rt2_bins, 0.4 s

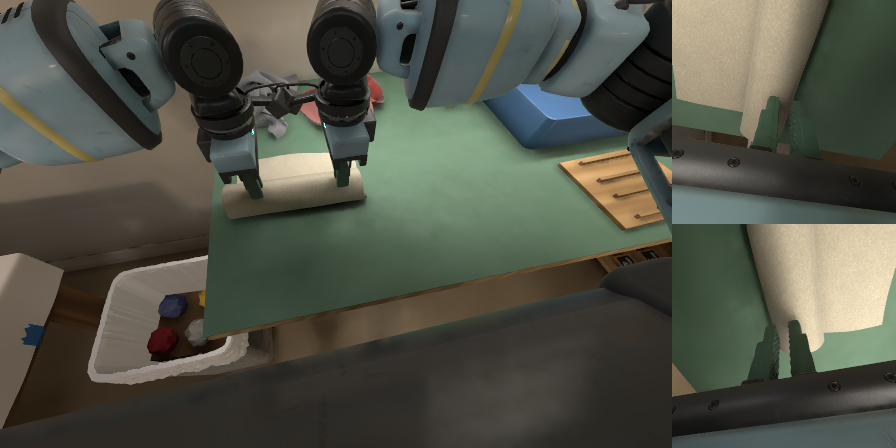R 506 -87 68, 0 -1 -100, 100 -1 0, 12. L 511 60 68, -1 0 -100, -100 1 1, 12. Base. Head -12 58. Camera 212 -14 393, 52 -11 -85, -21 -98 0

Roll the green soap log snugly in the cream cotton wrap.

0 128 128 127 128 128 128 227 128 128 127 128 128 128 227 128 128 128 128 128
